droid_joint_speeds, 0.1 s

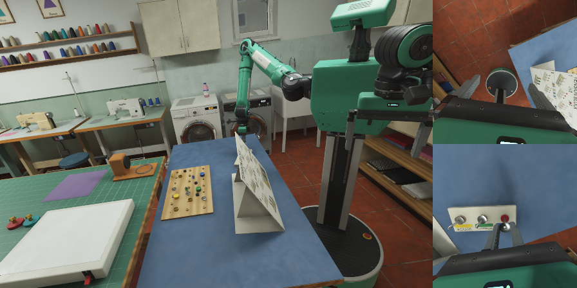R joints 45 135 -116 134 -112 27 -105, 36 -555 909, 0 0 -100, -94 -34 0, 24. L joints 112 20 -93 83 -70 97 -117, 610 51 1253, 0 0 -100, 0 -100 0, 110. Torso joints 709. Base. Camera 1142 -34 1511, -75 -50 -44, -50 86 -12

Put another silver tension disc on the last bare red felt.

[0.13, -0.07, -0.14, -0.04, -0.19, 0.02, 0.15, 1.00, 0.00, 0.01, 0.00, 0.01, 0.00, 0.00, 0.00, 0.00, 0.000, 0.000, 0.000, 0.00]
